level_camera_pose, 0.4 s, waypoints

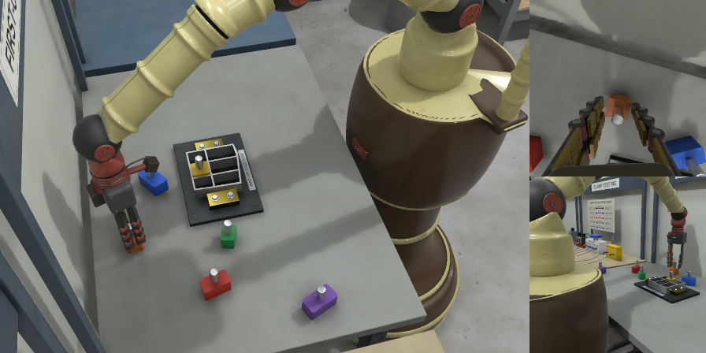R -281 985 670, 1 100 0, -53 1 85, 44. Camera 1866, 0 77 64, 100 0 0
R430746418501600500447501585044

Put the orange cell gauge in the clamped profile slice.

R430748418500600500447500585030
